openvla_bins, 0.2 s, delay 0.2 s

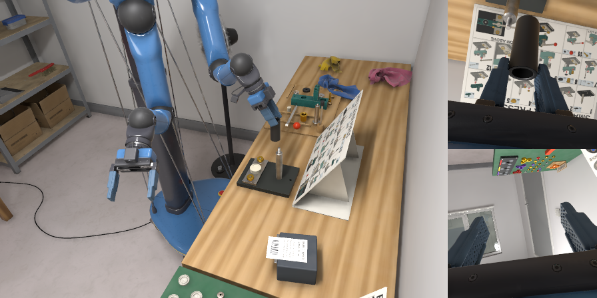R -236 118 880, -2 89 -45, 99 -4 -11, 94. L 178 -105 1205, 54 77 34, 40 -60 69, 35. Base. Camera 1717, -10 -78 -61

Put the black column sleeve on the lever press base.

128 128 128 128 128 128 255 132 138 119 127 128 128 68 128 128 128
